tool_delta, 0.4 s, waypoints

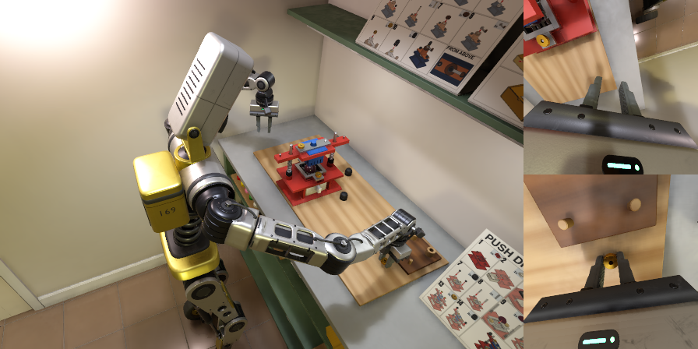R 428 961 638, 1 100 0, 41 0 -91, 23. L 11 743 1122, -1 100 0, -99 -1 10, 32. Base. Camera 987, 0 66 75, 100 0 0

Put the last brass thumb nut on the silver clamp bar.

R424512376500500477477 L500500500
